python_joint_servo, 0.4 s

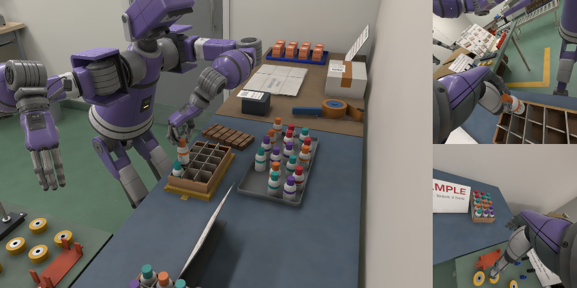R joints 124 112 -67 115 -100 86 -150, 330 -540 274, 0 0 -100, 86 -50 0, 96, tips 15 -12 123, 21 106 124, 4 106 125, -13 107 122. L joints 123 11 -92 99 120 -60 -45, 353 -138 154, 0 0 -100, 57 82 0, 16, tips 15 -31 124, 24 -61 125, 6 -63 125, -10 -42 57. Torso joints 407. Base. Camera 1018 -839 741, -51 68 -53, 81 59 -2
right.servo_j([2.172, 1.953, -1.163, 2.000, -1.740, 1.502, -2.609])
right.gripper.move(0.096)
right.move_thumb(0.015, -0.012, 0.123)
right.move_index(0.021, 0.106, 0.124)
right.move_middle(0.004, 0.106, 0.125)
right.move_ring(-0.013, 0.107, 0.122)
left.servo_j([2.151, 0.200, -1.610, 1.721, 2.098, -1.042, -0.792])
left.gripper.move(0.016)
left.move_thumb(0.015, -0.031, 0.124)
left.move_index(0.024, -0.061, 0.125)
left.move_middle(0.006, -0.063, 0.125)
left.move_ring(-0.010, -0.042, 0.057)
torso.move(0.407)
base.move(0.000, 0.000, 0.000)

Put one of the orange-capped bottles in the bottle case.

left.servo_j([2.111, 0.220, -1.634, 1.755, 2.044, -0.995, -0.799])
left.gripper.move(0.001)
left.move_thumb(0.016, -0.045, 0.120)
left.move_index(0.022, -0.054, 0.124)
left.move_middle(0.006, -0.056, 0.123)
